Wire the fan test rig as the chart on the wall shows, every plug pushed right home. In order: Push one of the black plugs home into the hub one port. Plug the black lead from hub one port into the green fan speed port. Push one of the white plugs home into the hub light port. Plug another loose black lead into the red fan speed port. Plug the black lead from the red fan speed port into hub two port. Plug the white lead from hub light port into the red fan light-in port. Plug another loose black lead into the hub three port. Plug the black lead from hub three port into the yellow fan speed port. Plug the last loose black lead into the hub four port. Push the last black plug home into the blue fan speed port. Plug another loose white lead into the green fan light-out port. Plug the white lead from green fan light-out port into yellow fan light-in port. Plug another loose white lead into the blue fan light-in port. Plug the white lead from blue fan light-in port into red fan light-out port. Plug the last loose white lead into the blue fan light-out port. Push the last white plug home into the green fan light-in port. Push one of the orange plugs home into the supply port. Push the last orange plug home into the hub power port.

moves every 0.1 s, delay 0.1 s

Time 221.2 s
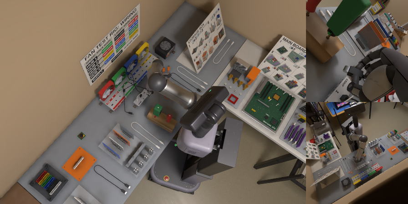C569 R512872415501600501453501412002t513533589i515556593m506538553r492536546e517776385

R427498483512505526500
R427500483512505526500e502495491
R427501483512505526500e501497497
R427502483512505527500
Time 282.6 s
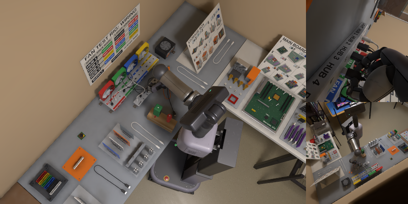C569 R508903438430551550440496420004t511528591i515551593m506538552r491536547e524813419

Ri509468466
Rt509529474
hold
hold
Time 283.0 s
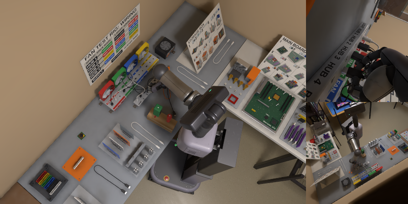C569 R508903439430551550440496420003t511530590i515554593m506538552r491536547e524813419

R500500499t509528476
R500499498
R500497498
R500496499
R500495499t508526480i508468470r500501499
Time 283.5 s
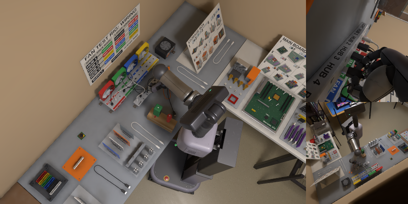C569 R508903438430551550440496420003t512531590i515554593m506538552r491536547e524813419

R500494499t507523484i507469475m500501498r500501498
R500494499t507519487i506472479
R500494499t506516490i505475483
Rt505515491i504478486m500500501
